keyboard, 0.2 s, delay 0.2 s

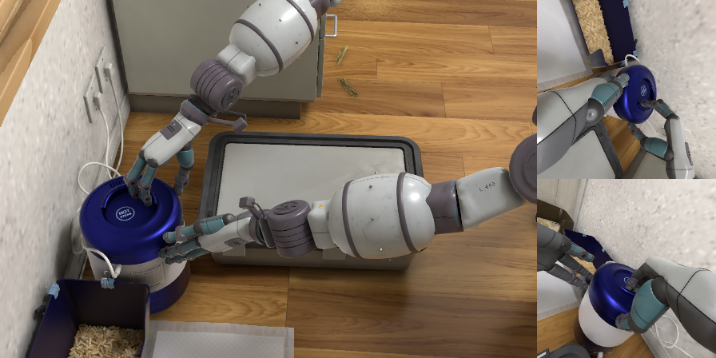R -230 1146 1062, -17 96 -20, -80 -26 -55, 53, tips 21 20 153, 28 92 154, 5 95 152. L -149 1118 1014, -47 7 88, 60 -71 38, 39, tips 72 -128 91, 38 -181 115, 8 -195 120. Camera 1396, 0 72 69, 100 1 0

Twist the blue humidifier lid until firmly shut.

R> x15 L> d2 f1 w4 i2 e2 x14 middle -1 2 2
